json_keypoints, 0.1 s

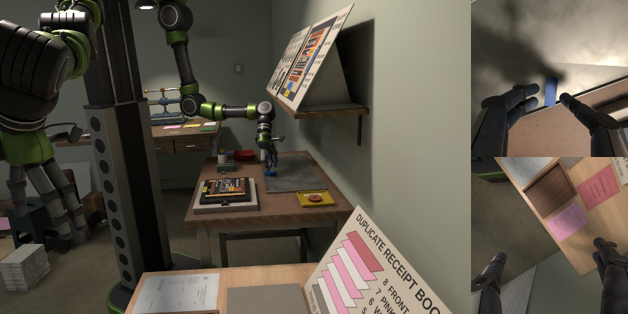R 529 -683 273, 0 0 -100, 100 0 0, 126, tips 0 -75 146, 12 74 147, -12 74 147. L 488 241 50, 15 4 -99, 3 -100 -4, 32, tips 0 25 145, 12 -24 146, -12 -24 147. Base. Camera 1013 -891 473, -50 82 -29, 86 50 -7
{"right": {"points": [529.1, -682.7, 392.6, 455.8, -682.5, 272.7, 601.9, -682.5, 272.4], "thumb": [0.0, -74.9, 145.6], "index": [11.5, 73.6, 146.7], "middle": [-11.5, 73.6, 146.7]}, "left": {"points": [470.9, 236.3, 168.3, 489.1, 215.1, 48.7, 487.7, 266.8, 50.5], "thumb": [0.0, 24.9, 145.2], "index": [11.5, -23.6, 146.5], "middle": [-11.5, -24.2, 146.8]}, "base": [0.0, 0.0, 0.000]}

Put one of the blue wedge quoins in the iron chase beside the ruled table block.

{"right": {"points": [529.5, -682.4, 392.6, 456.1, -682.2, 272.8, 602.2, -682.2, 272.4]}, "left": {"points": [474.0, 234.8, 166.1, 489.8, 214.2, 46.1, 488.4, 266.2, 48.3], "thumb": [0.0, 25.4, 145.2], "index": [11.5, -23.9, 146.6], "middle": [-11.5, -24.2, 146.4]}, "base": [0.0, 0.1, -0.001]}
